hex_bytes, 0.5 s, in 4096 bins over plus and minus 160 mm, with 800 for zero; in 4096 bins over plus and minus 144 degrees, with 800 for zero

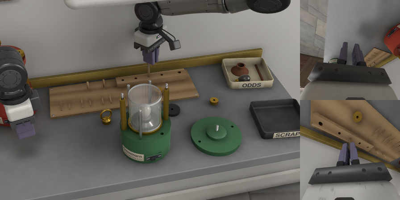R -1 693 1004, 0 100 0, -60 0 -80, 7. L -295 655 661, 0 100 1, -41 -1 91, 16. Base. Camera 786, 0 65 76, 100 0 0

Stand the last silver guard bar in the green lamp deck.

83F8495A0800800800F5A800800800800800800D32800800800
